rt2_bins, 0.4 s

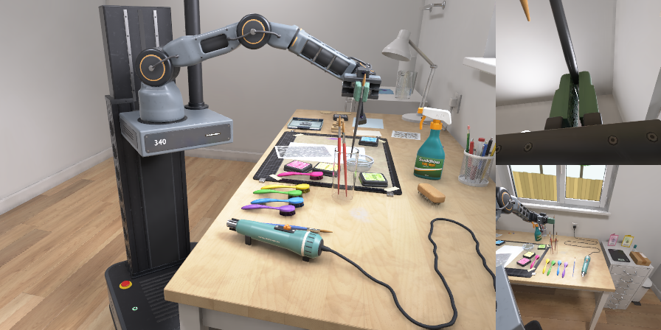R 547 372 302, 72 -69 -9, 68 73 -5, 7. Camera 1214 -337 453, -82 46 -35, 49 87 0

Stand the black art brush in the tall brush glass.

0 121 129 65 128 128 128 255
